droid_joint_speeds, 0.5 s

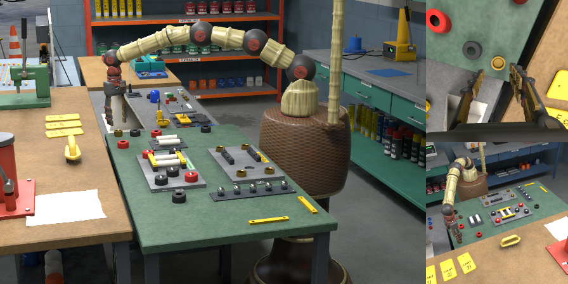R joints 27 61 11 40 0 69 46, 766 -371 69, -1 1 -100, 96 30 -1, 58. Torso joints 248. Base. Camera 1176 2330 832, -29 -91 -31, -95 31 0

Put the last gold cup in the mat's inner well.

[0.00, 0.02, 0.00, -0.01, 0.00, -0.01, 0.00, 0.56, 0.000, 0.000, 0.000, 0.000]
